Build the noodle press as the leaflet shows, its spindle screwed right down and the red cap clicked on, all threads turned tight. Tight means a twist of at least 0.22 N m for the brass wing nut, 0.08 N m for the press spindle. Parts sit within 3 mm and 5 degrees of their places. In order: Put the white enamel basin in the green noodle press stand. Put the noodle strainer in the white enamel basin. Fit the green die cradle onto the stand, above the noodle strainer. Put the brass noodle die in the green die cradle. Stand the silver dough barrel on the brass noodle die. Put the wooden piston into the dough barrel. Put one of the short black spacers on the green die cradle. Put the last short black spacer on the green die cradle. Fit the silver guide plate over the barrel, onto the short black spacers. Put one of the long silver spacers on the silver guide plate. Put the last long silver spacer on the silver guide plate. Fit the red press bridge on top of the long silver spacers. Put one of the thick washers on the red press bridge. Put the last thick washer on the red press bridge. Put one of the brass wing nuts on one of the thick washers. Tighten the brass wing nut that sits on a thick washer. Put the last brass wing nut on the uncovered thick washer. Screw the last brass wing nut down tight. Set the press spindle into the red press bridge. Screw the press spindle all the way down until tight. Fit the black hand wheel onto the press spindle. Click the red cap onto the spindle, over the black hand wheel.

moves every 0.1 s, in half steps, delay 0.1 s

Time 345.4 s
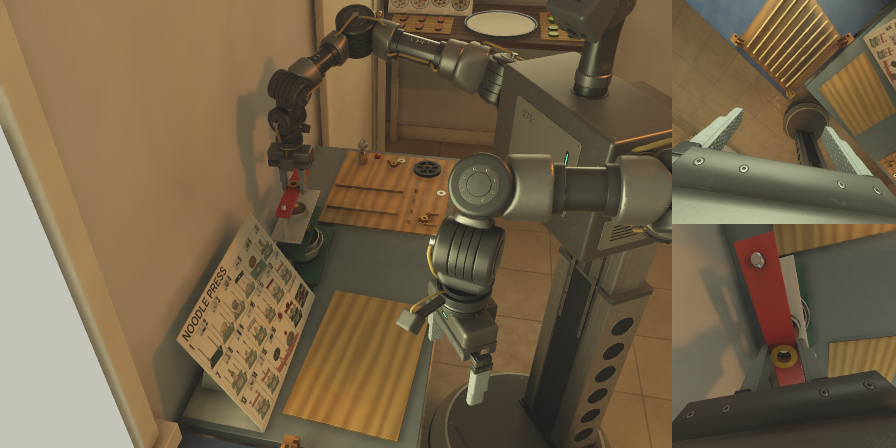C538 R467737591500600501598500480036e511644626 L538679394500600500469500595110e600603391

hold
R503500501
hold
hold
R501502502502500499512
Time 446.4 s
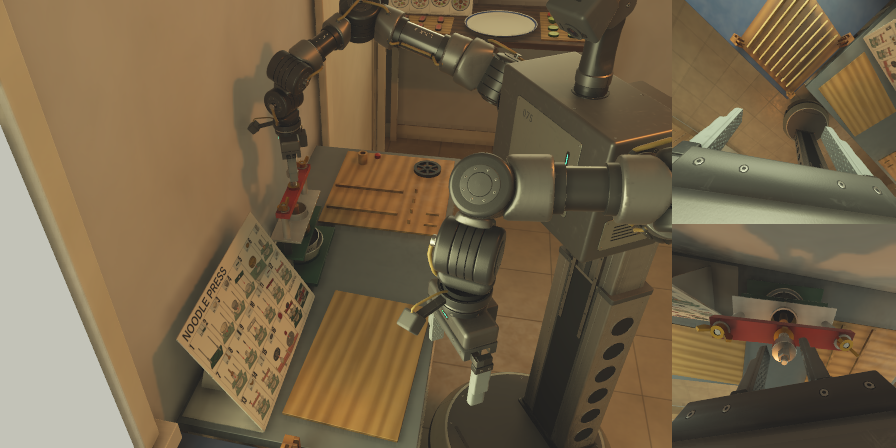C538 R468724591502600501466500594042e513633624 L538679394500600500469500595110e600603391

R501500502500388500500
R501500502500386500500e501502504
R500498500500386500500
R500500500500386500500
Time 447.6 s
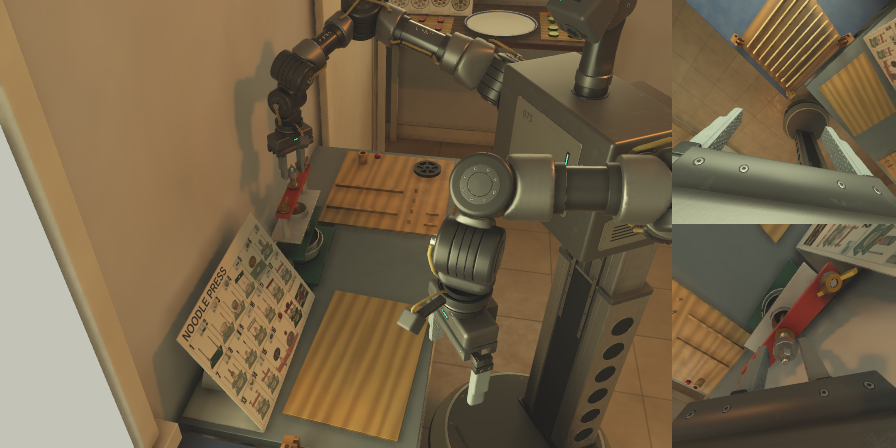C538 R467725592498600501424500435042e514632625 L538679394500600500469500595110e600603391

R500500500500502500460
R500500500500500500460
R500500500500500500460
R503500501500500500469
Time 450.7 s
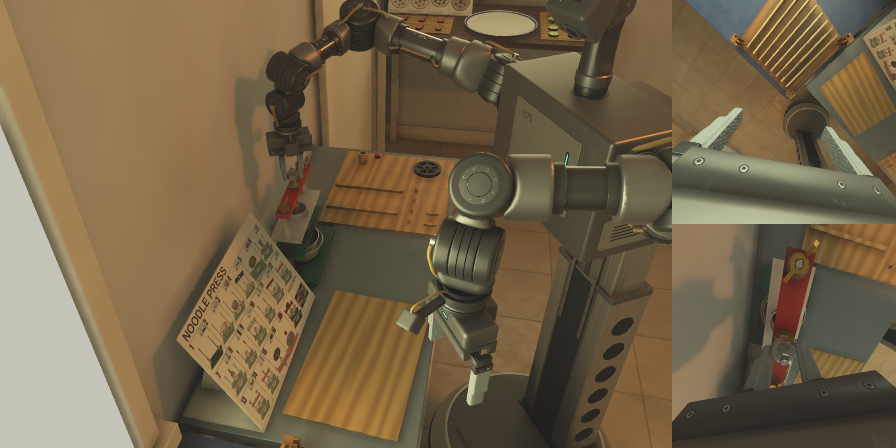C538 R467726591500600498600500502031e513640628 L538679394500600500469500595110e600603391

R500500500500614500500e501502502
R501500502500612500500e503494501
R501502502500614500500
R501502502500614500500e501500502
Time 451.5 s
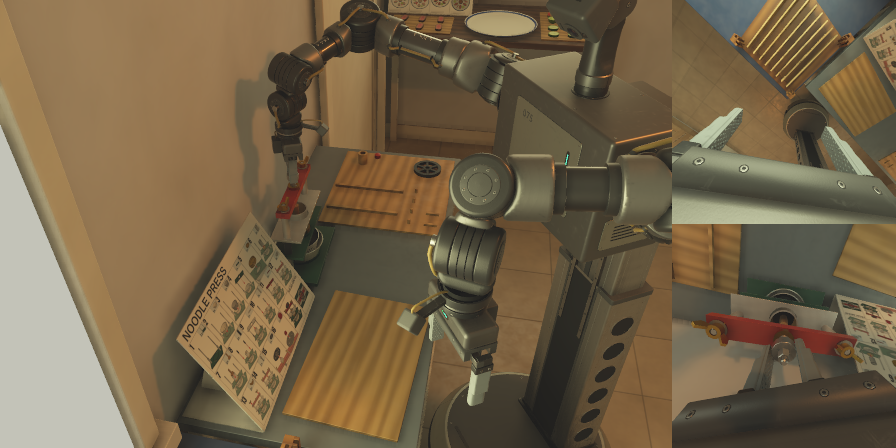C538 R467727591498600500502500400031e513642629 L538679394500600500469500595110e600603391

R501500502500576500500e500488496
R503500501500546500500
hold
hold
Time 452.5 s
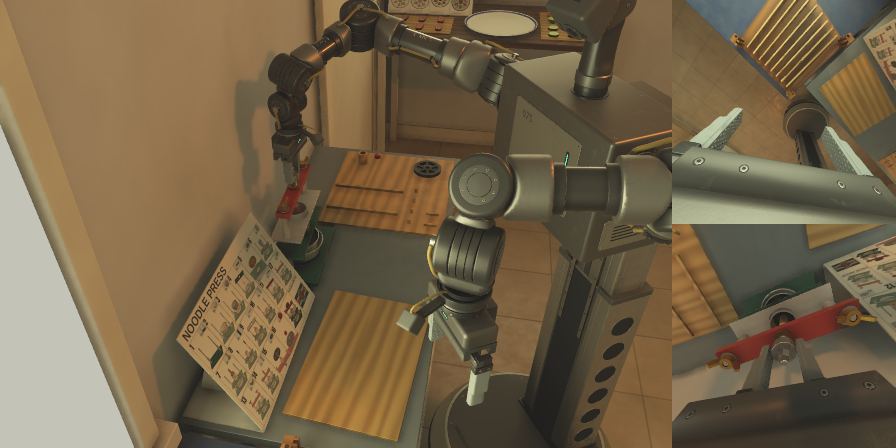C538 R467727592498600500466500406042e513640628 L538679394500600500469500595110e600603391

R500498500500476500500
R497500499500434500500
R499500498500400500500e501488497
R499500498500388500500
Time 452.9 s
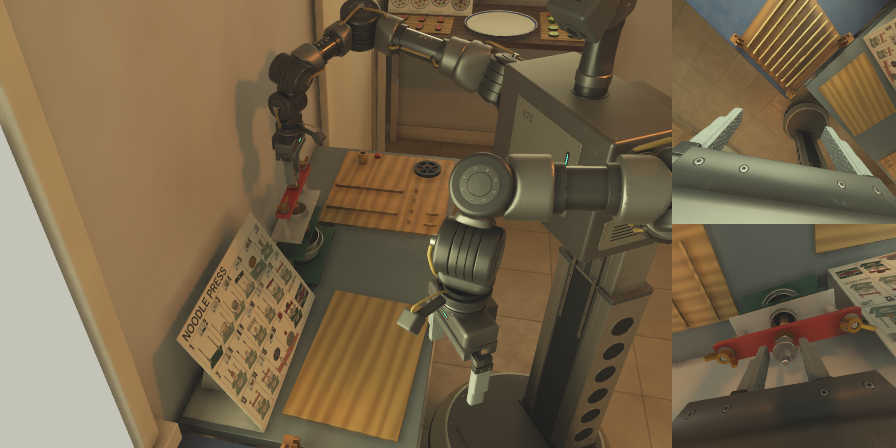C538 R467727592498600500493500400042e514639628 L538679394500600500469500595110e600603391

R500498500500386500500
R500498500500386500500e502482495
R502500499500386500500
R501500497501386502500e501492497
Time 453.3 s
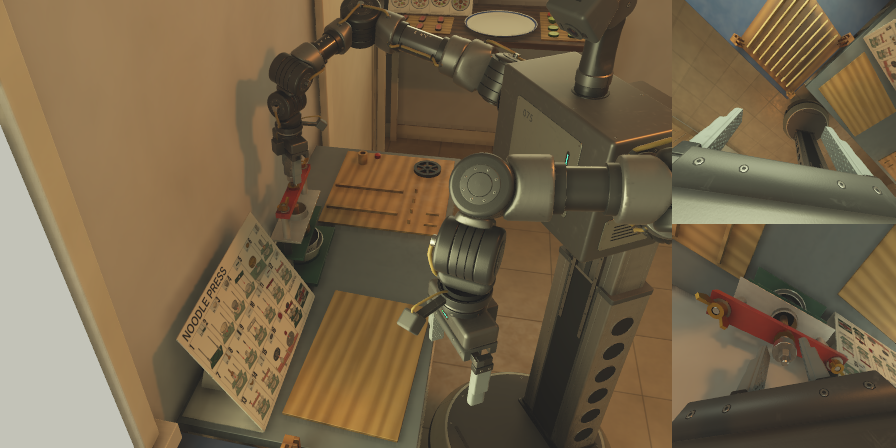C538 R467727592499600498559499419042e514637628 L538679394500600500469500595110e600603391

R501500497500386500500
R500498500500386500500e499498496
R500498500500386500500e497504497
R502500499500388500500
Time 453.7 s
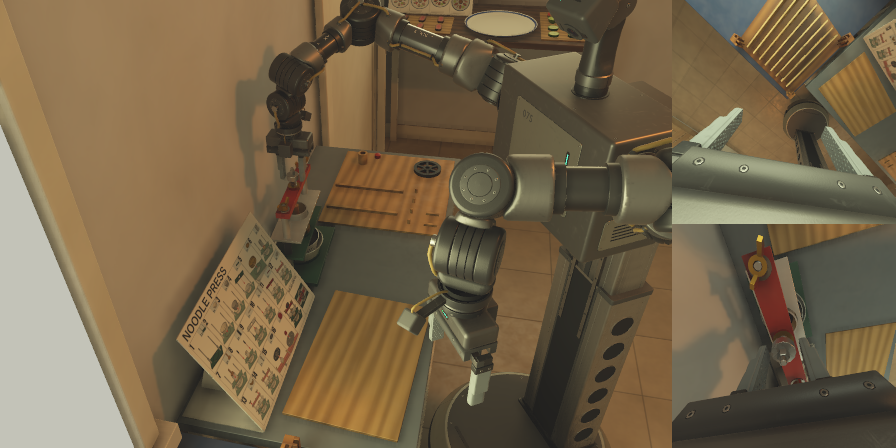C538 R467727591500600498600500495042e514636627 L538679394500600500469500595110e600603391

R502502499500388500500e499500496
R500500500501386502500
R501500502501386502500
R501498502500386500500e499498496
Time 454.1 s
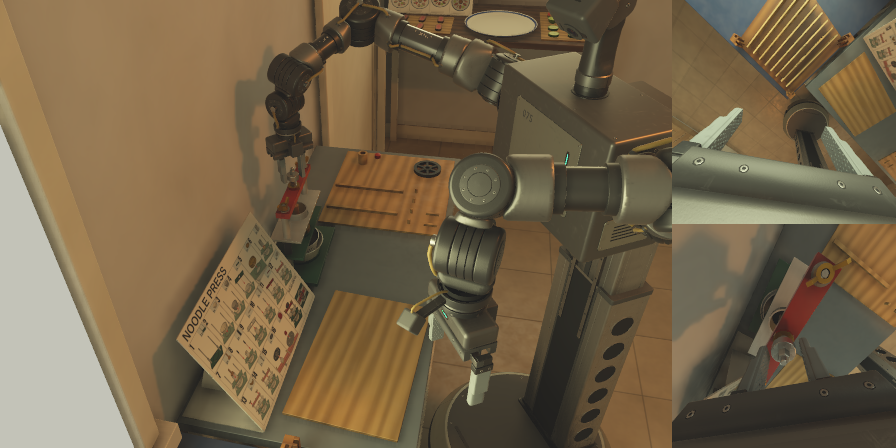C538 R467727591501600498581500559042e513636626 L538679394500600500469500595110e600603391

R503498501500388500500
R500500500500386500500
R500500500500386500500e496504495
R500500500500386500500
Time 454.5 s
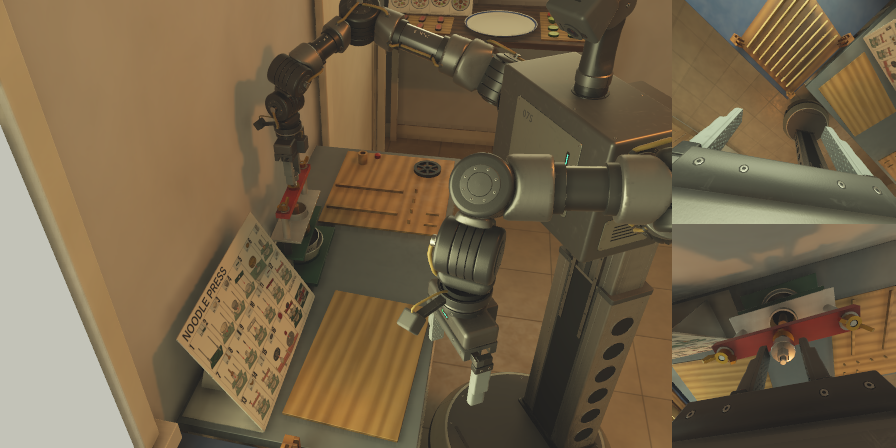C538 R467727591502600500505500600042e513635624 L538679394500600500469500595110e600603391

R501500502500386500500
R501500502500384500500e500500500
R501498502500386500500
R501500502500386500500e501504504
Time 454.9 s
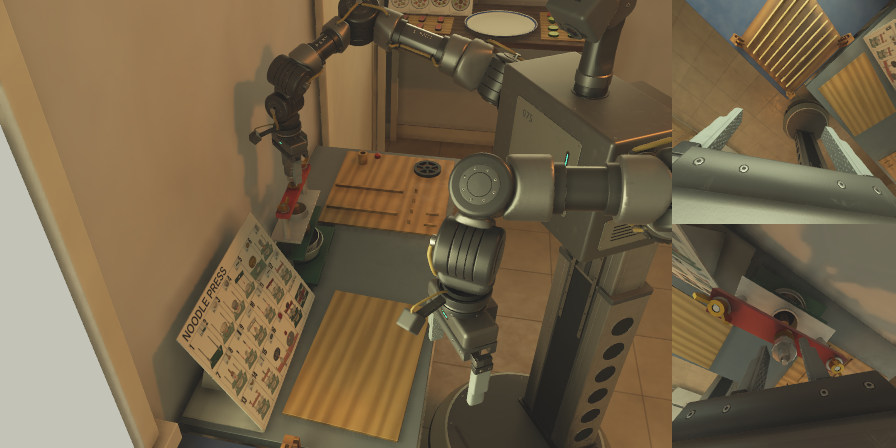C538 R467727591502600501433500574042e513635624 L538679394500600500469500595110e600603391

R500500500500386500500
R500500500500386500500e501502504
R500498500500386500500
R500500500500386500500
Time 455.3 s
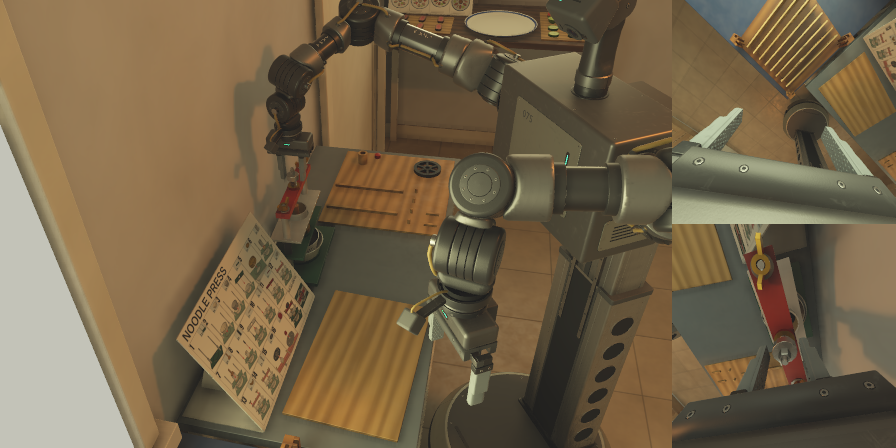C538 R467727592500600502401500514042e513635624 L538679394500600500469500595110e600603391

R500500500500396500500
R500500500500412500500
R498500501500440500500
R498500501500470500500
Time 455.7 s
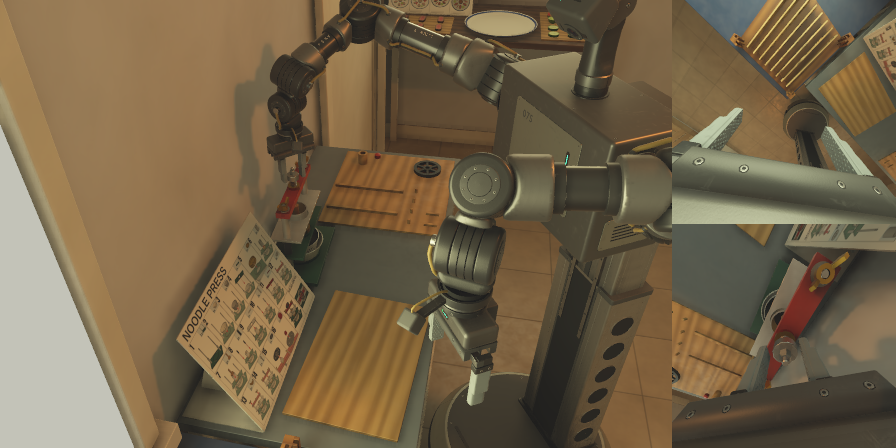C538 R467727592499600502416500446042e513633624 L538679394500600500469500595110e600603391

hold
hold
R502498499500502500460
R502498499500502500460
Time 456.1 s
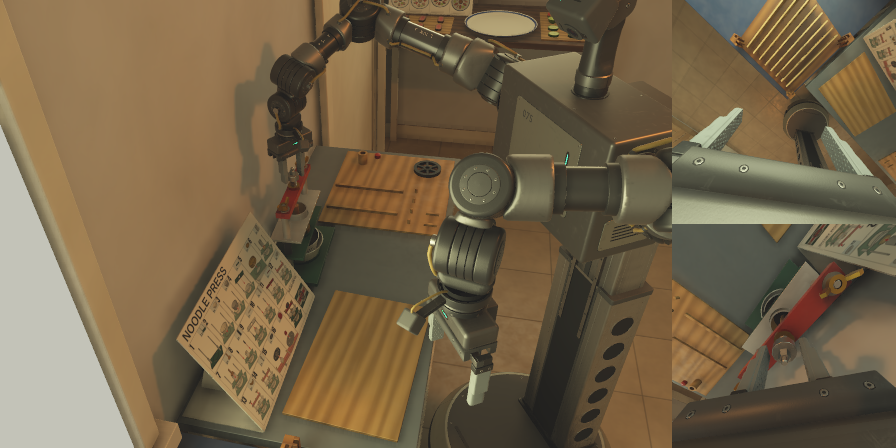C538 R467727592499600502424500435042e513633624 L538679394500600500469500595110e600603391

R500500500500500500462
hold
hold
hold
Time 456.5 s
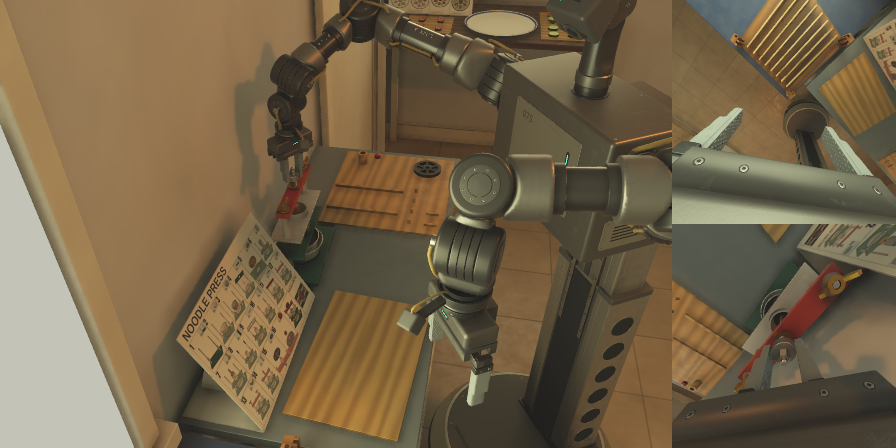C538 R467727591499600501424500435031e513633624 L538679394500600500469500595110e600603391

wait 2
R501500502500544500500
R503502501500588500500
R503502501500612500500
R503502501500612500500
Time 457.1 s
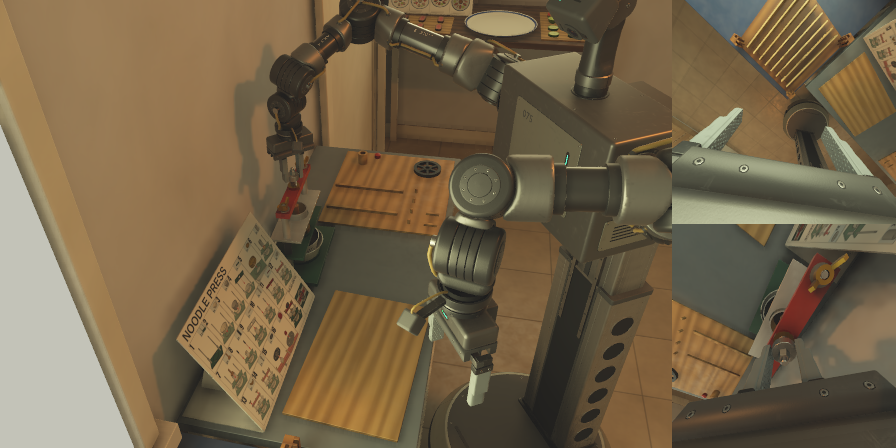C538 R467727591499600502405500468031e513635625 L538679394500600500469500595110e600603391

R503502501500614500500
R503502501500614500500
R503502501500614500500
R503502501500614500500
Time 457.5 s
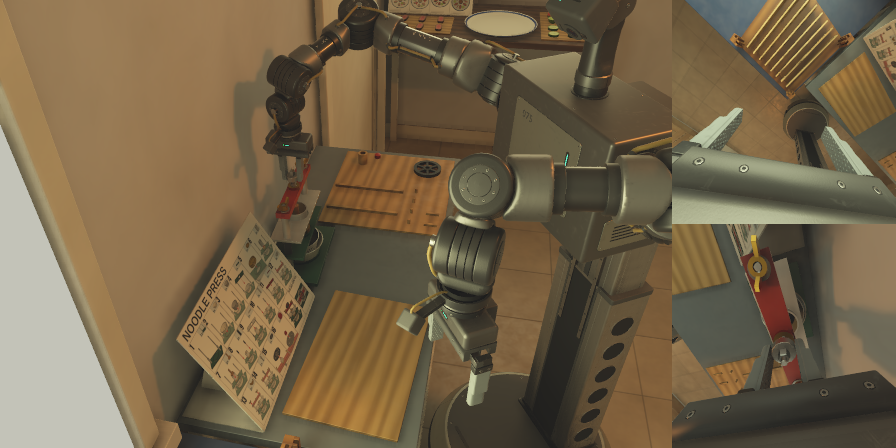C538 R467728591501600502410500545031e512639626 L538679394500600500469500595110e600603391

R502502499500614500500e499510503
R502502499500614500500e500498500
R502502499500612500500
R502502499500612500500e501504504
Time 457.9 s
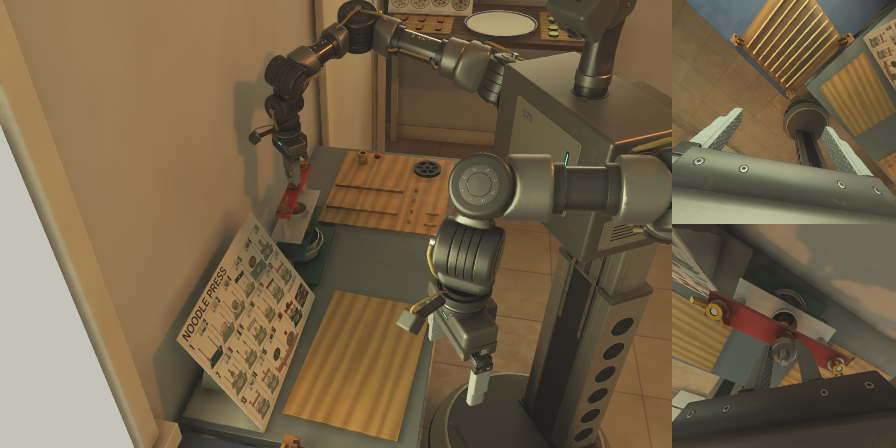C538 R467728591502600501469500595031e512640626 L538679394500600500469500595110e600603391

R502502499500614500500e504496505
R502502499500614500500
R502502499500614500500
R502502499500614500500e502504506
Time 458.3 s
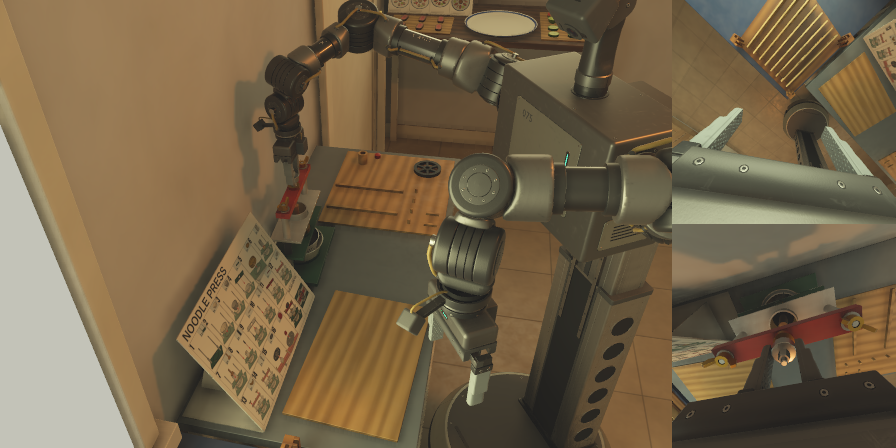C538 R467728591502600499545500589031e512642627 L538679394500600500469500595110e600603391

R502502499500614500500
R502502499500614500500e502504506
R500502500500614500500e502504506
R500502500500614500500e504496505
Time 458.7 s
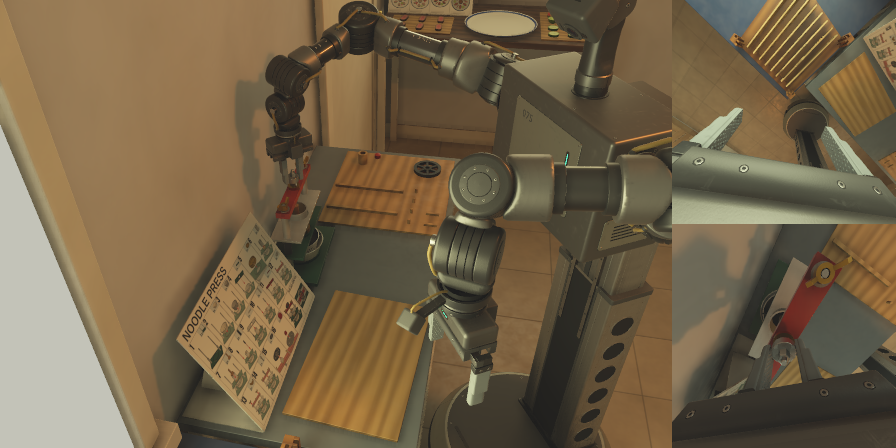C538 R467729591501600498595500531031e513642628 L538679394500600500469500595110e600603391

R500502500500614500500
R500502500500614500500e502506506
R500502500500614500500e501500504
R500502500500614500500
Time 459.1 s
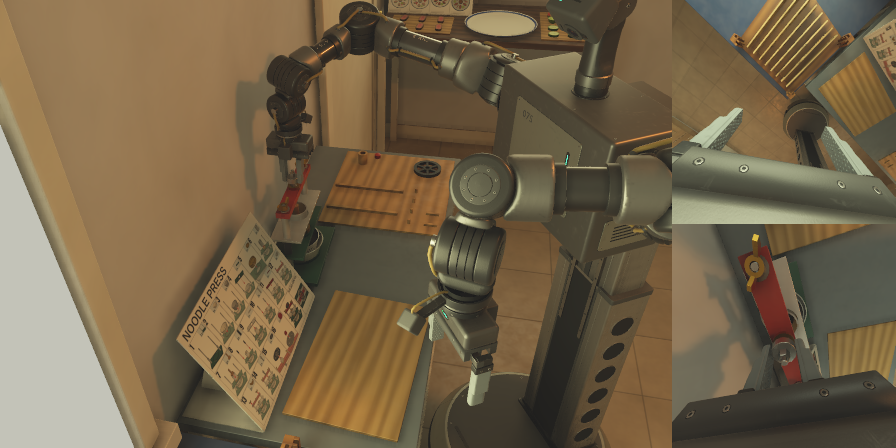C538 R467729591500600498589500454031e513642629 L538679394500600500469500595110e600603391

R500502500500614500500e500500500
R500502500501614502500e502492499
R501502502501614502500
R501502502500610500500
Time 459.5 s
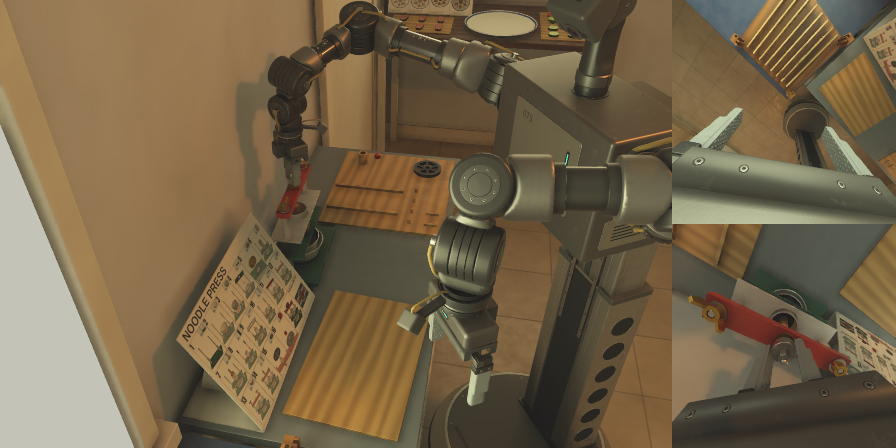C538 R467729591498600499539500408031e513642629 L538679394500600500469500595110e600603391

R501502502500596500500
R501502502500576500500
R501500502500546500500
hold
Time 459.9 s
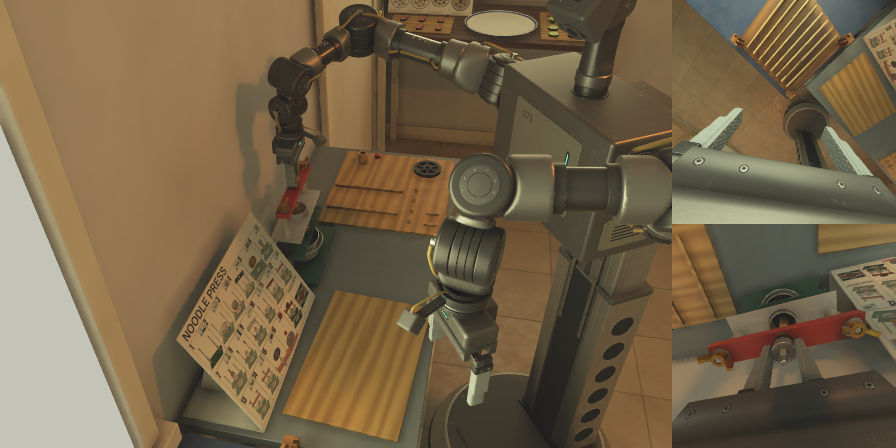C538 R467730591498600500470500405031e513645629 L538679394500600500469500595110e600603391

hold
hold
R501500502500500500511
hold
hold
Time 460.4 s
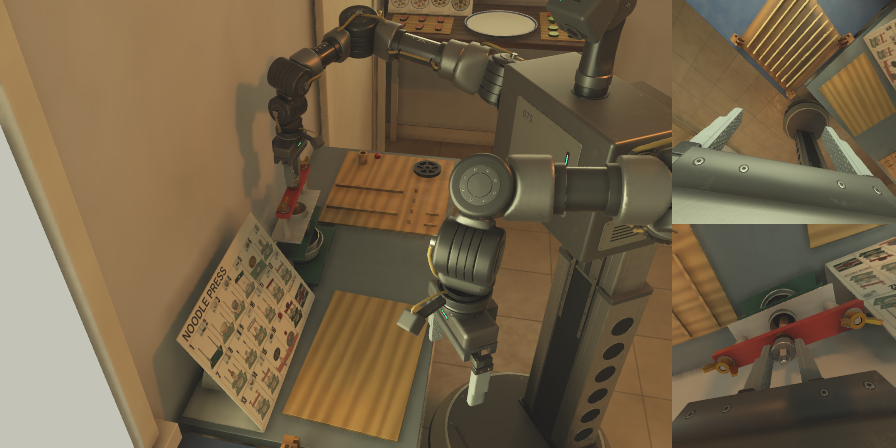C538 R467730591498600501466500406032e513645629 L538679394500600500469500595110e600603391

hold
R499500498500476500500e502488499
R499500498500434500500
R499498498500400500500
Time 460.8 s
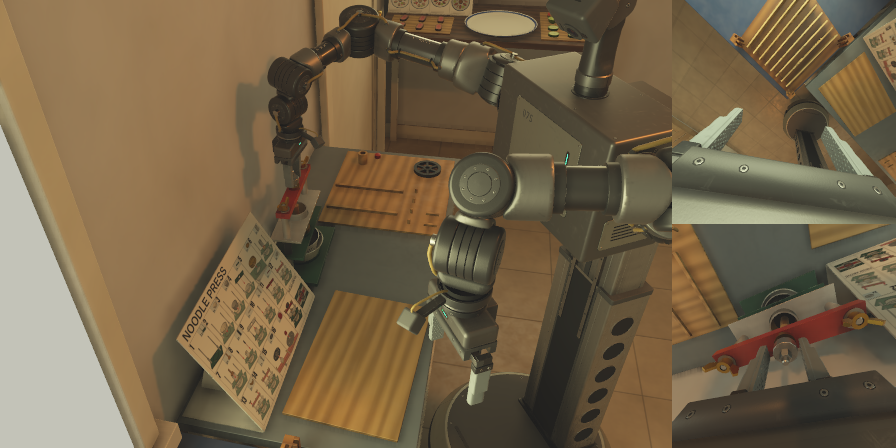C538 R467730592498600500477500403042e513643629 L538679394500600500470500595110e600603391

R501498497500388500500
R500498500500386500500e500486496
R500500500500386500500
R500500500500386500500
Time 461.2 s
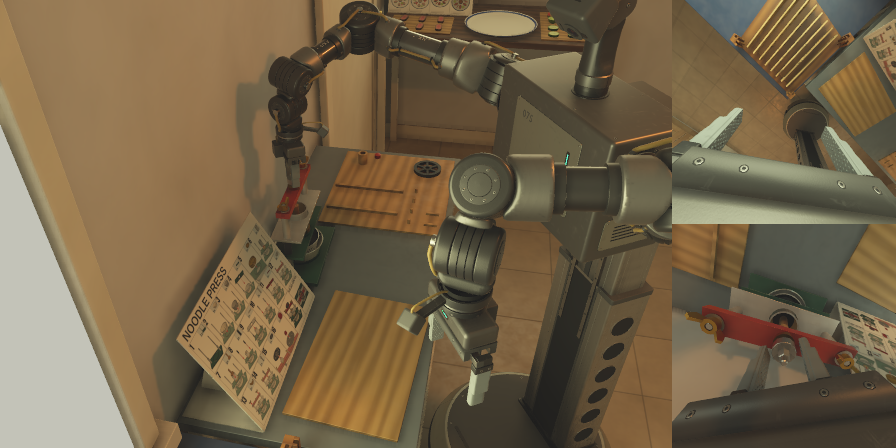C538 R467730592499600499550500414042e513641628 L538679394500600500469500595110e600603391

R501500497500386500500e499484492
R502500499500386500500
R502500499500386500500
R500500500501386502500
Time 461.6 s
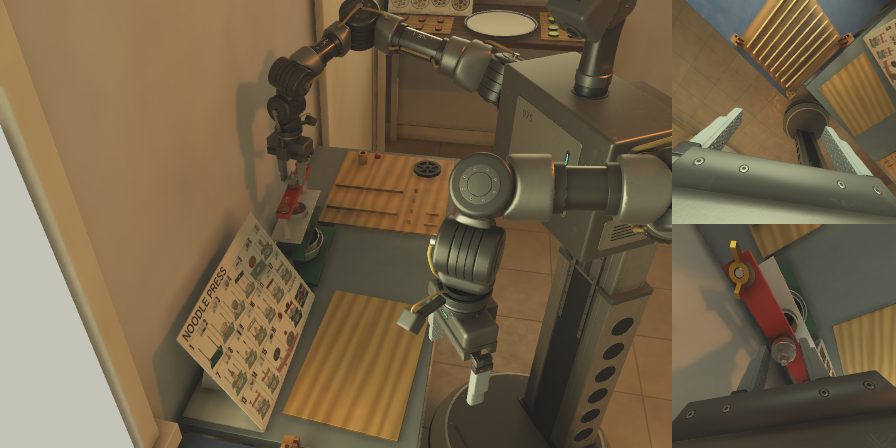C538 R467730591500600498597499475042e513638627 L538679394500600500469500595110e600603391

R500500500501386502500
R502500499500386500500e497506497
R503500501500386500500
R501500502500386500500
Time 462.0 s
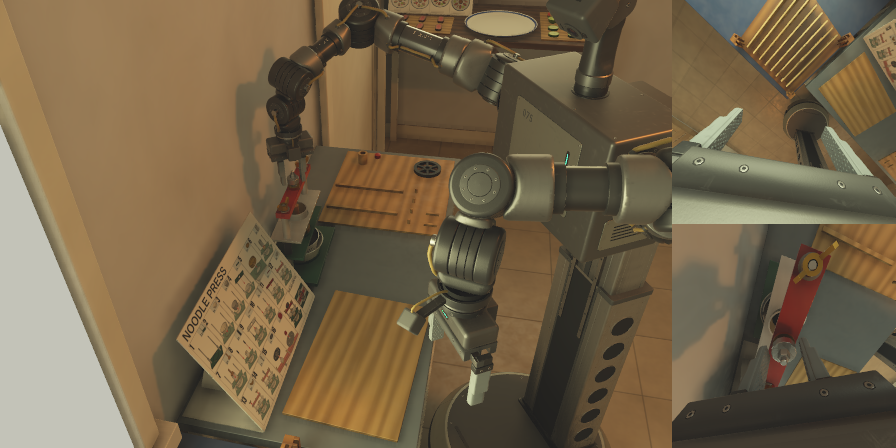C538 R467730591501600498586500551042e513638626 L538679394500600500469500595110e600603391

R501500502500388500500e498498494
R502498499500388500500
R502500499500388500500
R500498500500386500500e499500496
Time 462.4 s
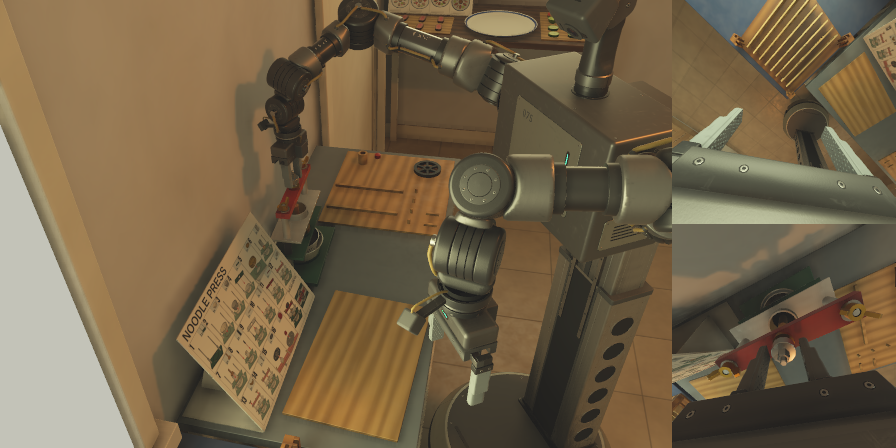C538 R468730591502600499524500597042e512637625 L538679394500600500469500595110e600603391

R501500502500386500500
R501500502500386500500
R501500502500386500500e500498500
R500498500500386500500
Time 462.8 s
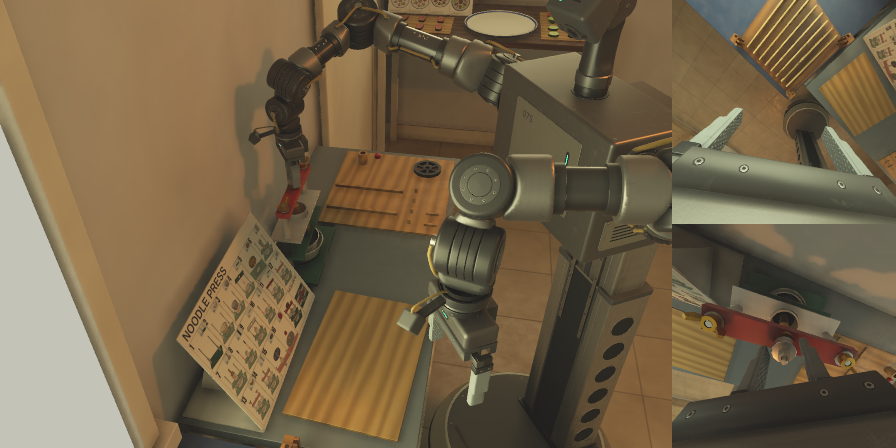C538 R467730591502600501448500586042e512637624 L538679394500600500469500595110e600603391

R501500502500386500500e500508504
R500500500500386500500
R500500500500386500500
R498498501500386500500e501502504
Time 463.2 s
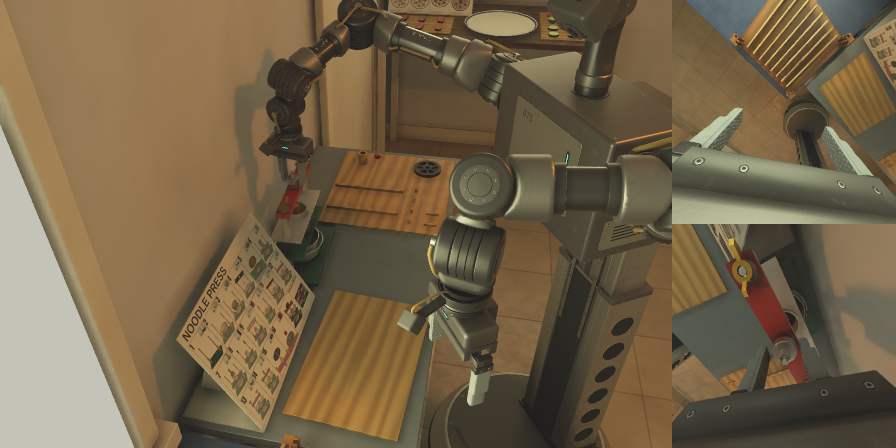C538 R468730592501600502403500524042e512637624 L538679394500600500469500595110e600603391

R500500500500388500500
R500502500500396500500
R500500500500412500500
R500498500500440500500
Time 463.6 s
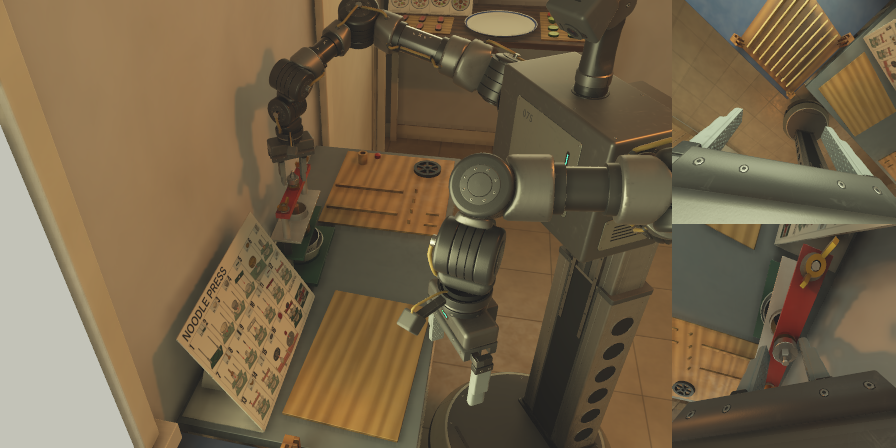C538 R467730592499600502413500451042e513636625 L538679394500600500469500595110e600603391

R500498500500470500500
hold
hold
R500500500500502500460
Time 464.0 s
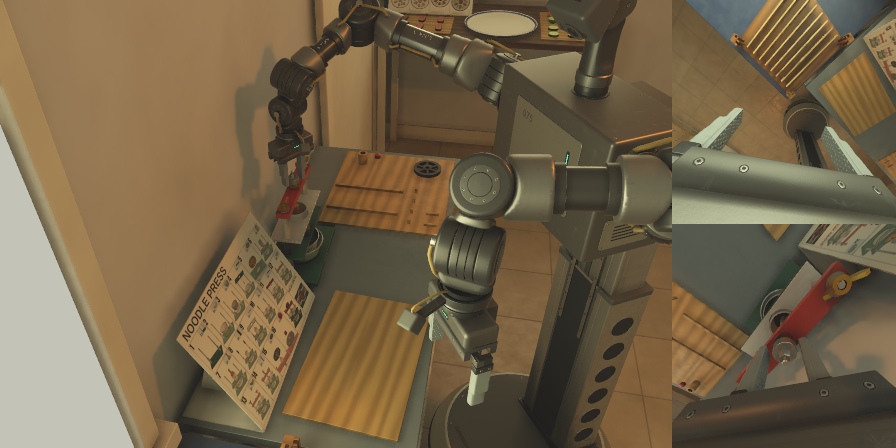C538 R467730592499600502424500435042e513636625 L538679394500600500469500595110e600603391

R500500500500502500460
R500500500500500500460
R500500500500500500461
hold
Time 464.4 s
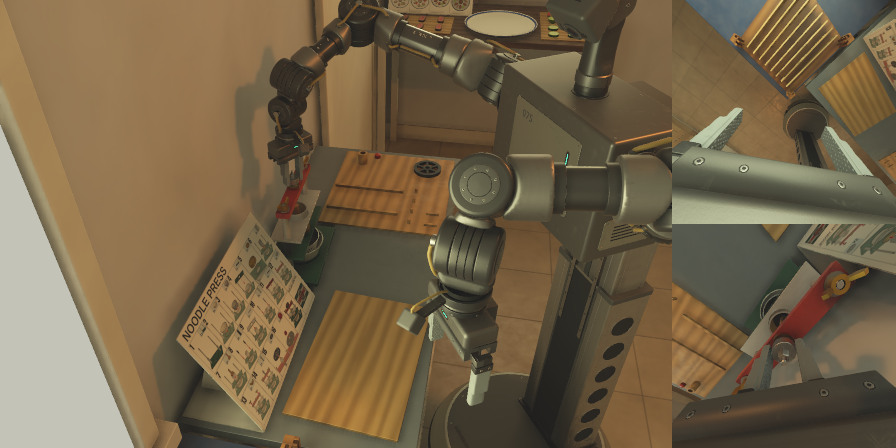C538 R467730591498600501424500435031e513636625 L538679394500600500469500595110e600603391

hold
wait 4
R503500501500546500500
R503502501500592500500
R503502501500618500500e496516500
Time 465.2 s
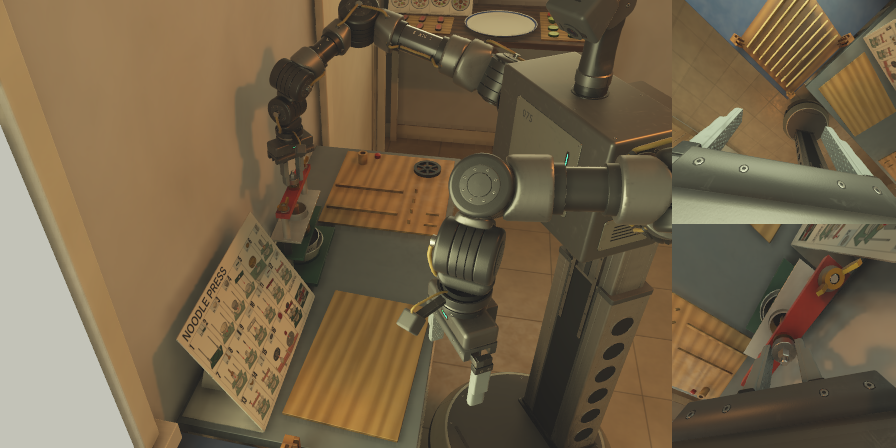C538 R467730591499600502408500460031e513637625 L538679394500600500469500595110e600603391

R503502501500620500500
R503502501500620500500
R503502501500620500500
R503502501500620500500e500514504
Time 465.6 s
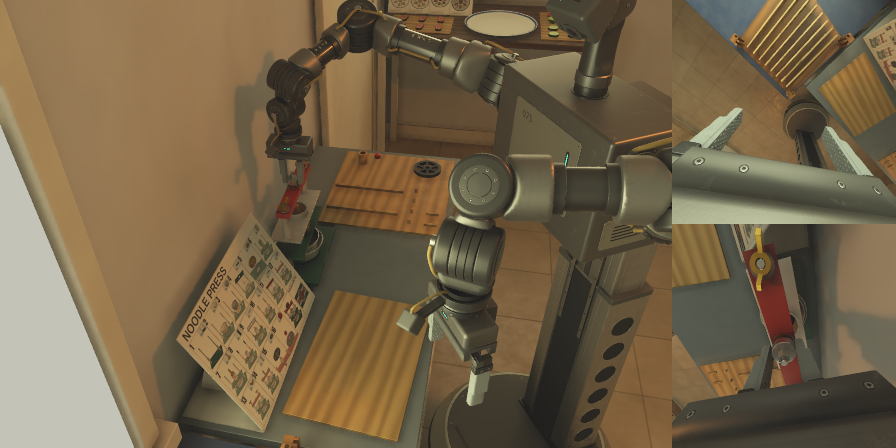C538 R467730591501600502405500531031e512640625 L538679394500600500469500595110e600603391

R503502501500620500500
R504502499500620500500e501504504
R502502499500620500500e501500502
R502502499500620500500
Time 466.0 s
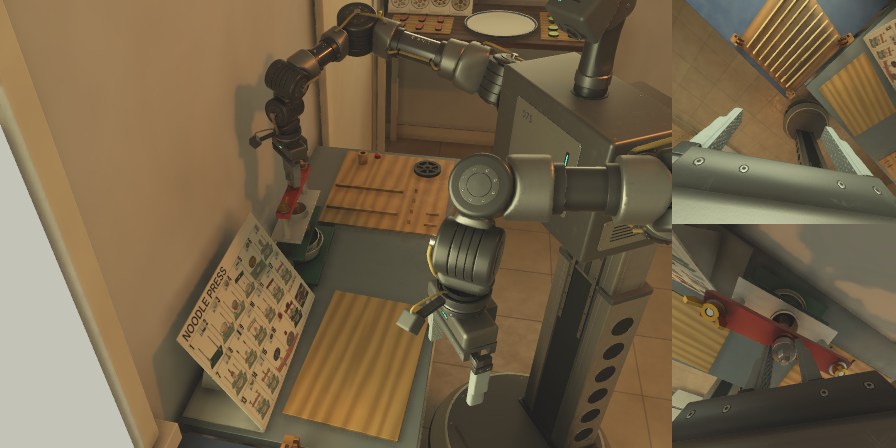C538 R467730591502600501469500595031e512642626 L538679394500600500469500595110e600603391

R502502499500620500500e502504506
R502502499500620500500e501502504
R502502499500620500500
R502502499500620500500e502504506
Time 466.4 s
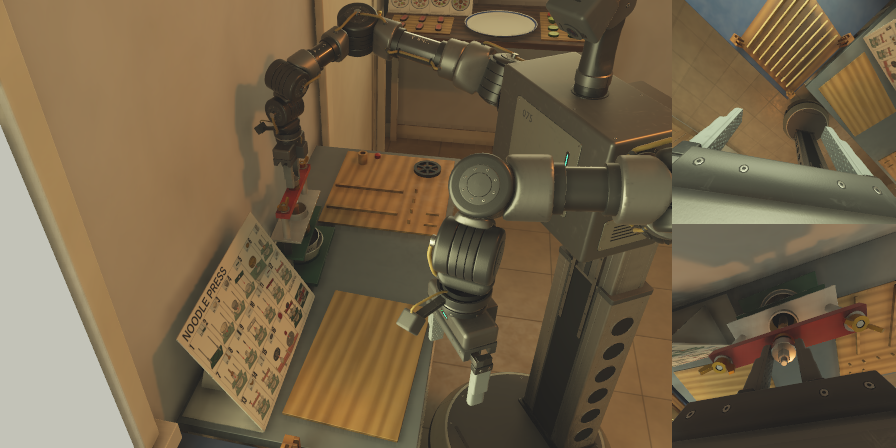C538 R467731591502600499549500587031e512643627 L538679394500600500469500595110e600603391

R502502499500620500500e501502504
R502502499500620500500
R500502500500620500500e501504504
R500502500500620500500e504496505
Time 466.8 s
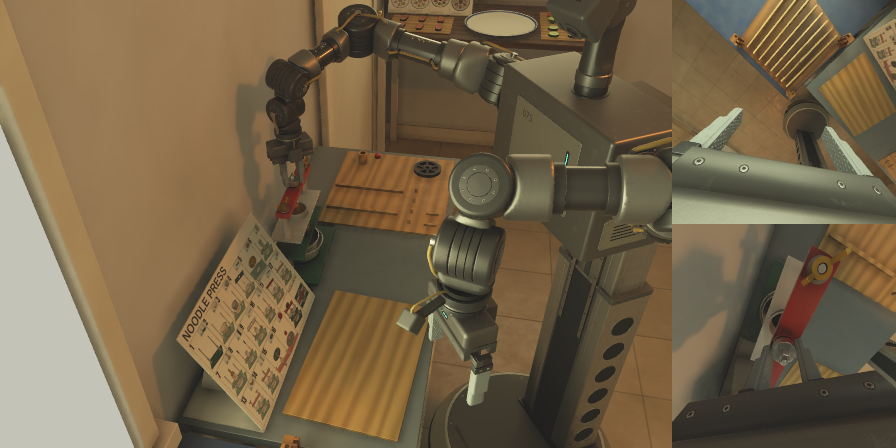C538 R467731591501600498595500532031e512644628 L538679394500600500470500595110e600603391

R500502500500620500500
R500502500500620500500e501500502
R500502500498616501500
R500502500500602500500e501502504
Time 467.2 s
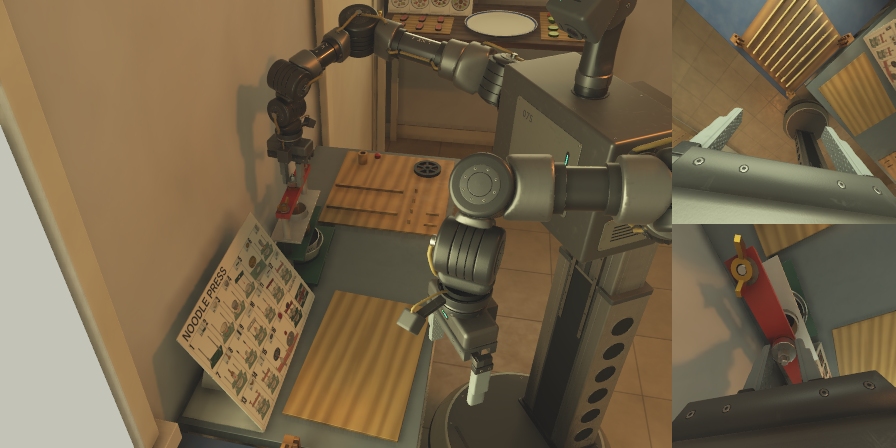C538 R467732591499600498583500444031e513644629 L538679394500600500469500595110e600603391

R500502500500582500500
R500500500500548500500
hold
R500500500
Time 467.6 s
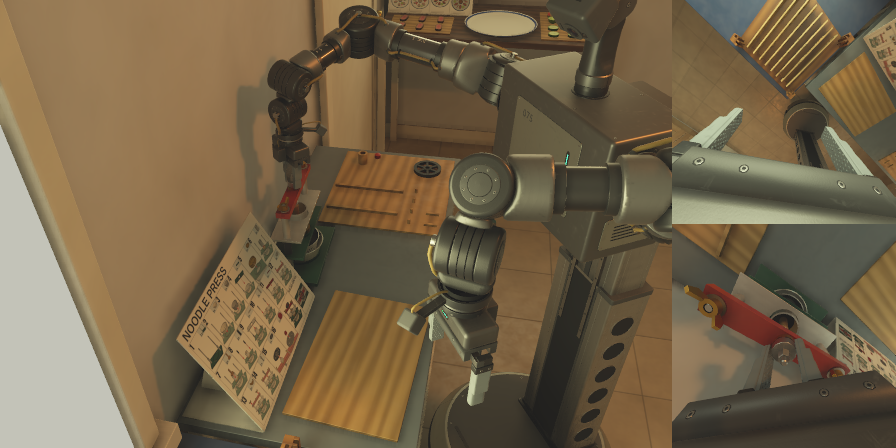C538 R467732591499600499556500417031e513645629 L538679394500600500469500595110e600603391

hold
hold
R500500500500500500511
hold
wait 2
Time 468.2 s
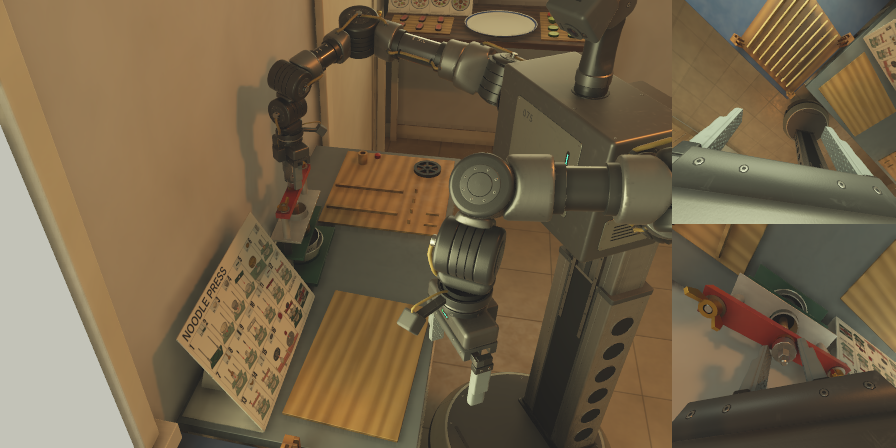C538 R467732591499600499556500417042e513645629 L538679394500600500469500595110e600603391

R500500500500480500500
R500500500500446500500
R500500500500426500500e501486497
R502498499500430500500
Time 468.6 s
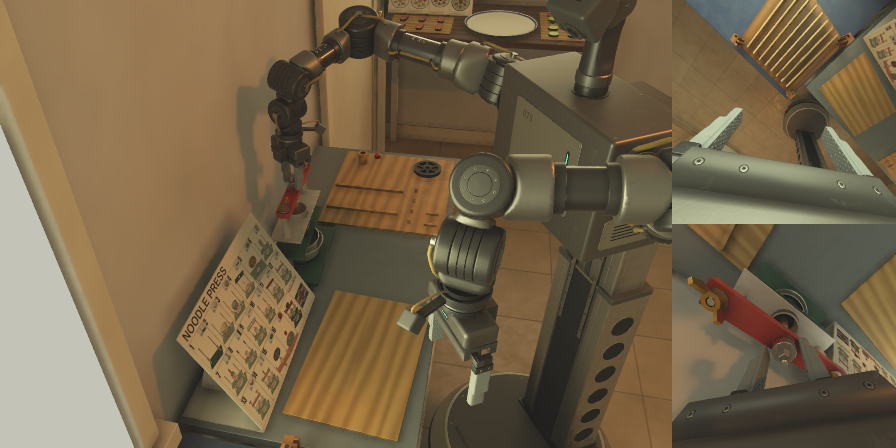C538 R467732591499600498573500432042e513644629 L538679394500600500469500595110e600603391

R502498499501450502500
R500500500500476500500
R500500500
R500500500500500500500
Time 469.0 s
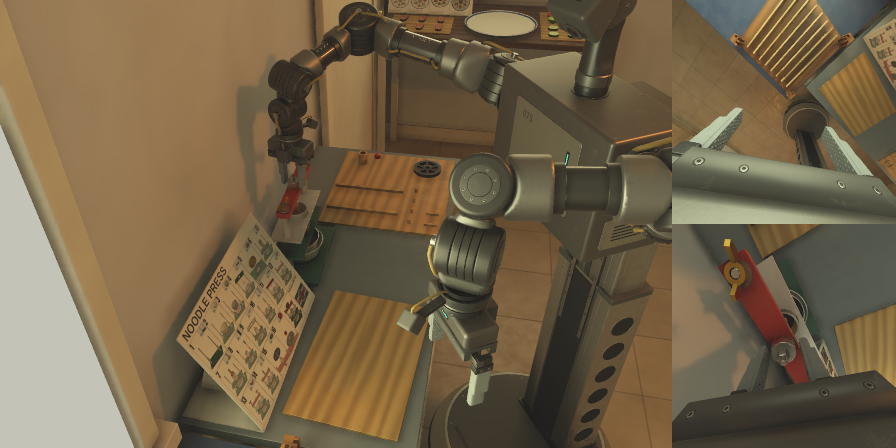C538 R467732591499600498590500456042e513643628 L538679394500600500469500595110e600603391

R500500500500500500460
R500500500500500500460
R500500500500500500461
hold
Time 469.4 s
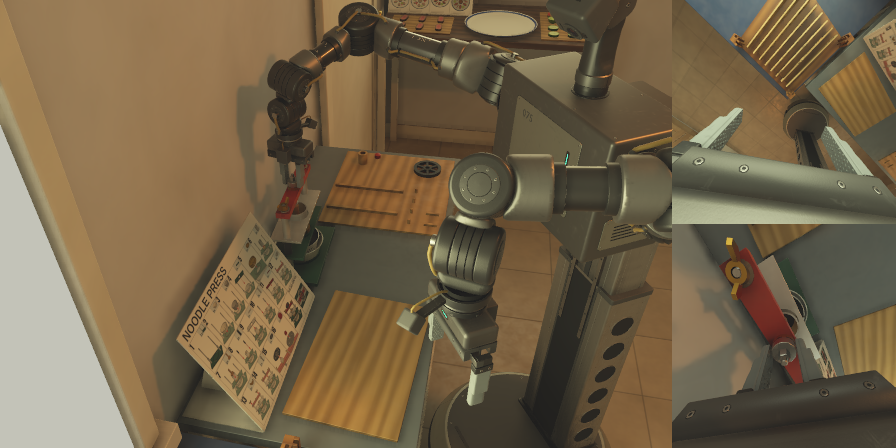C538 R467732591500600498590499456031e513643628 L538679394500600500469500595110e600603391

hold
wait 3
R500500500500534500500
R500500500500566500500
R500500500501578502500
